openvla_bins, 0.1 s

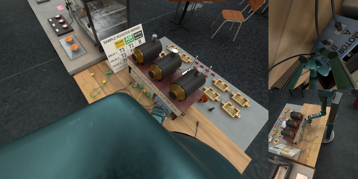R 210 184 831, 54 2 84, 59 -72 -36, 21, tips 0 29 106, 12 7 153, -12 7 154. Base. Head 61 60. Camera 852, 0 -50 -87

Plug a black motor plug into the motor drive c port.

128 127 127 128 128 128 11 128 128 128 128 128 128 128 128 128 128 128 128 128 128
